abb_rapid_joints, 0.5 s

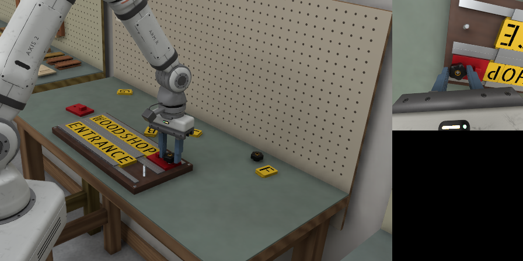R joints 49 26 121 1 34 158, 352 -335 52, 0 0 -100, 46 89 0, 37. Torso joints 499. Base. Camera -721 -470 651, 90 6 -43, 9 -99 6
MoveAbsJ [49.1,26.0,120.5,0.5,33.6,158.0], vmax, fine, tool0;
g_MoveTo 37.2;
Set_torso [499.1];
Set_base [0.0,0.0,0.0];

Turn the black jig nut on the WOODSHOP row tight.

MoveAbsJ [49.2,25.8,120.8,0.4,32.9,154.8], vmax, fine, tool0;
g_MoveTo 41.6;
Set_base [0.3,0.0,0.0];
